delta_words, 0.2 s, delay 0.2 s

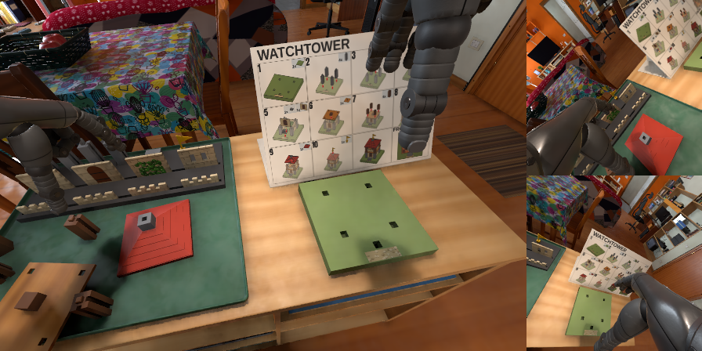R 100 90 170, 0 100 0, 17 0 99, 96, tips 15 -12 123, 21 106 124, 4 106 125, -13 107 122, -28 104 102. L -261 216 215, 0 100 0, -17 0 -99, 96, tips 15 12 123, 24 -105 124, 6 -106 125, -11 -40 75, -22 -37 72. Base. Camera 420, -4 74 67, 100 6 0

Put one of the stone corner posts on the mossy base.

R right 13 down 1 near 3 tipaway 0 L left 8 down 2 away 8 ccw 1 close 4t500493501i500511501m500508500r500500491l501498487 B500500500
